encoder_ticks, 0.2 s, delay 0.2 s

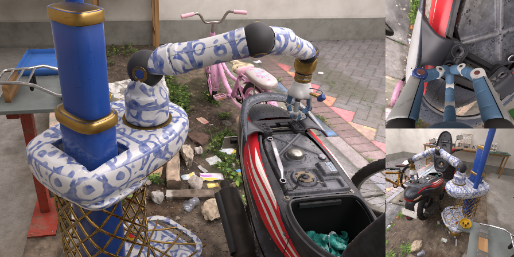R joints 65 68 60 78 -60 69 -136, 532 -299 57, 0 0 -100, -74 68 0, 1, tips 0 -9 144, 8 4 143, -7 4 144. Torso joints 478. Base. Camera -696 -799 705, 68 55 -49, 64 -77 3
2785,2819,2736,2932,1368,2830,498,1,0,-9,144,8,4,143,-7,4,144,478,0,0,2048

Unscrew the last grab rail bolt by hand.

2782,2815,2728,2931,1376,2825,540,21,0,-20,147,16,9,146,-16,9,147,478,0,0,2048
